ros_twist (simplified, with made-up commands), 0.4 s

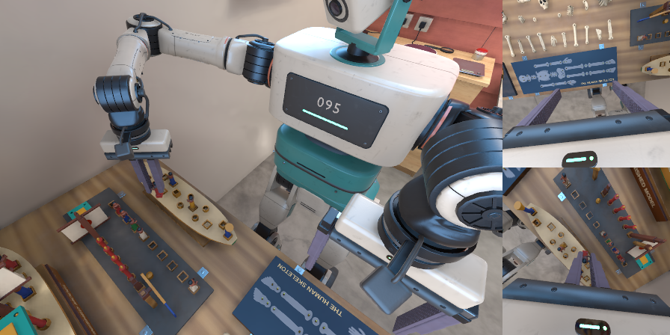R 411 -290 165, 2 0 -100, 69 -73 2, 18. L 371 190 266, 0 0 -100, 0 -100 0, 128. Base. Camera 560 134 644, -55 -42 -72, -63 78 3

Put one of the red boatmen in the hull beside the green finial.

right_twist: {linear: {x: -0.125, y: -0.236, z: -0.036}, angular: {x: -0.04, y: -0.01, z: -1.21}}
right_gripper: {position: 0.000}
left_twist: {linear: {x: 0.000, y: 0.000, z: 0.000}, angular: {x: 0.00, y: 0.00, z: 0.00}}
left_gripper: {position: 0.128}
cmd_vel: {linear: {x: 0.000, y: 0.000}, angular: {z: 0.000}}
